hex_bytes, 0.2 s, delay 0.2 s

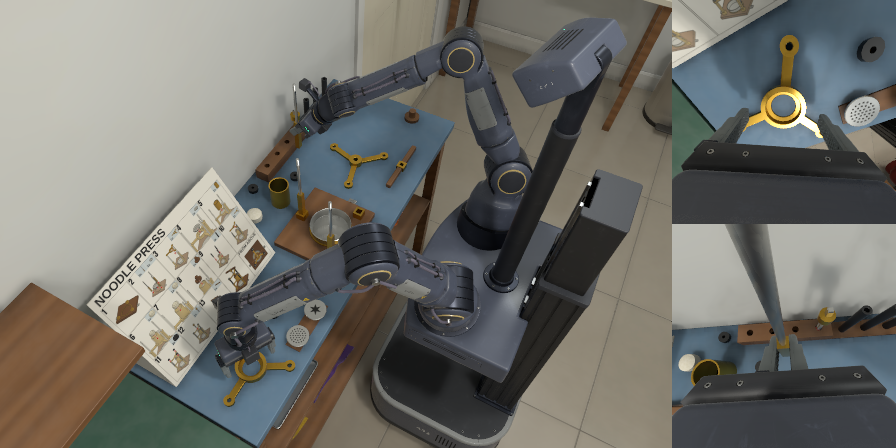R -118 1138 1167, -58 75 32, 48 0 88, 14. L -205 1226 514, 0 100 0, 85 0 53, 100. Base. Camera 2077, -1 81 59, 100 1 0

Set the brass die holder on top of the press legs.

65C70F695800800800FFF800800800800800800174800800800
